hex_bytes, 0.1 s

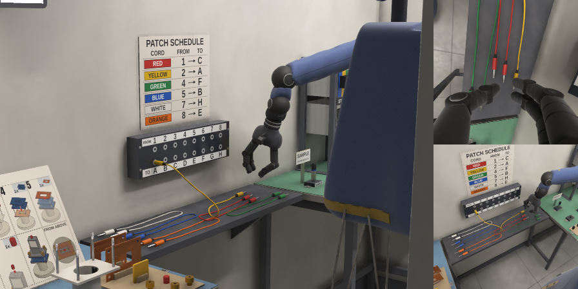R 148 546 2443, -27 94 23, -82 -35 45, 21, tips 0 -22 176, 15 21 178, -15 21 178. Base. Camera 1481, 0 18 98, 100 0 0

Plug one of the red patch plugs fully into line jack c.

80080383581480F860DC1800800800800800800800800800800800800
